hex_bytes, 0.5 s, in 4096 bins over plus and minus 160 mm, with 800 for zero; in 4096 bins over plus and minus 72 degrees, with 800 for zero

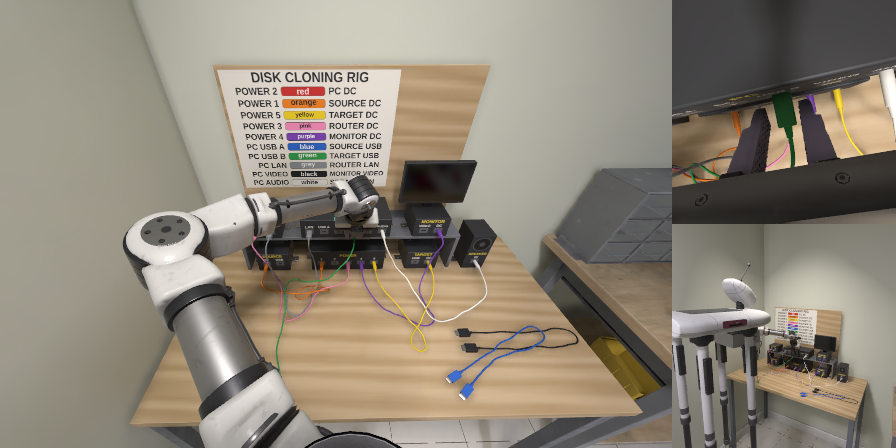R 53 485 577, -1 89 46, 100 0 2, 28. Base. Camera 672, 0 61 79, 100 0 0

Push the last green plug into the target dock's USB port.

5D878F57B7CA808868BF4800800800
